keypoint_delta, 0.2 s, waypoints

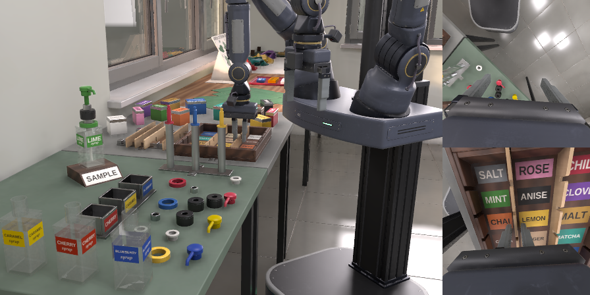R 61 461 1611, 0 100 1, -96 0 26, 19. L 195 236 1142, 0 100 0, 49 0 -87, 110. Base. Camera 495, 0 29 96, 100 0 0

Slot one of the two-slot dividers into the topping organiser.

R499481501 L500500500
